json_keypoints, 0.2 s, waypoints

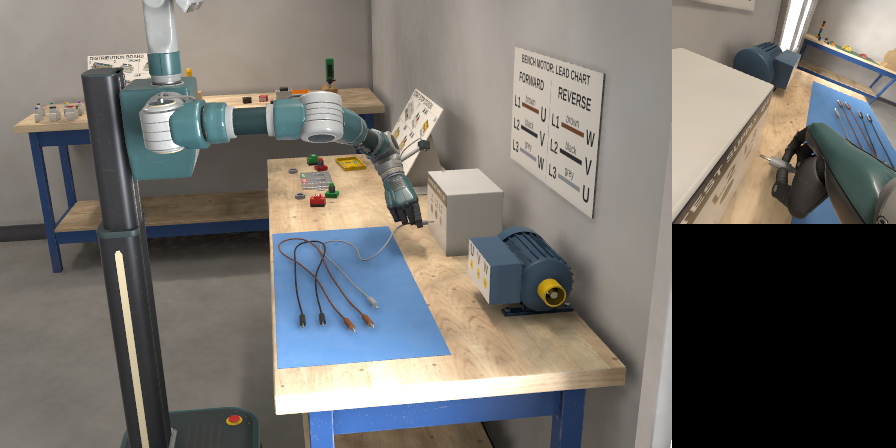R 644 -83 883, 32 -2 -95, -4 -100 1, 2, tips 19 34 106, 19 57 108, 6 45 63, -10 43 56, -22 41 51. Base. Camera 299 -1788 1502, 8 94 -33, 99 -9 -4
{"arm": {"points": [605.5, -79.8, 996.5, 644.5, -71.8, 882.8, 643.7, -93.3, 883.0], "thumb": [18.7, 34.4, 105.8], "index": [18.7, 56.7, 107.7], "middle": [6.2, 45.0, 62.8], "ring": [-10.4, 42.9, 55.8], "little": [-21.9, 41.5, 51.0]}, "base": [0.0, 0.0, 0.000]}

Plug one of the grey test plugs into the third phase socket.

{"arm": {"points": [617.0, -79.5, 996.6, 656.4, -72.2, 883.1, 655.7, -92.3, 883.3], "thumb": [18.8, 41.0, 102.6], "index": [19.8, 50.9, 104.6], "middle": [6.2, 44.7, 63.1], "ring": [-10.6, 42.6, 55.8], "little": [-21.4, 41.4, 51.0]}, "base": [-0.4, -0.2, -0.001]}
